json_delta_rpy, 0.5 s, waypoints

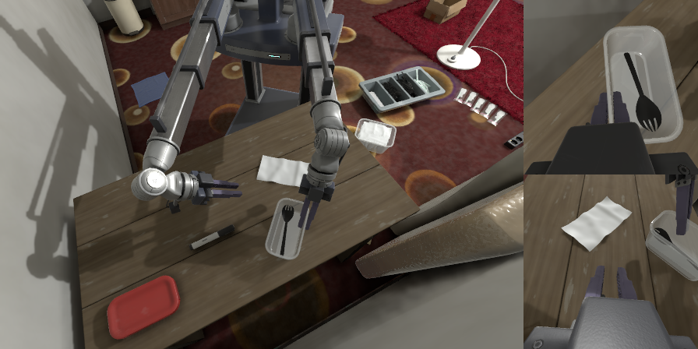R 746 155 72, -47 55 -68, 75 66 2, 18. L 772 365 41, 58 -5 -82, 3 -100 8, 7. Camera 1003 370 696, -45 -22 -86, -33 94 -7

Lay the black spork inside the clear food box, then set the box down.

{"right": {"position": {"x": 0.0, "y": -0.2, "z": 0.2}}, "left": {"position": {"x": -0.5, "y": -0.5, "z": -0.4}, "grip": 0.33}}
